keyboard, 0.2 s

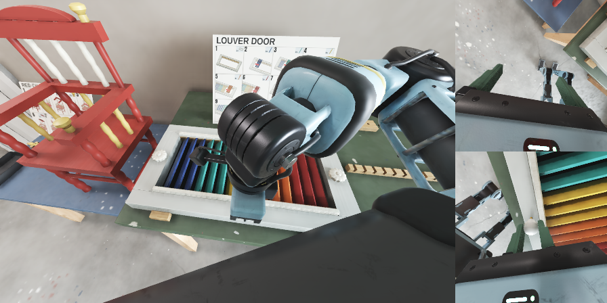R 33 325 120, 0 100 0, 13 0 99, 28. L -396 233 30, 0 100 0, 96 0 28, 110. Base. Camera 1261, 0 77 63, 100 0 0

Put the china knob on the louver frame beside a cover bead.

R> a3 f2 w3 k1 l1 x28
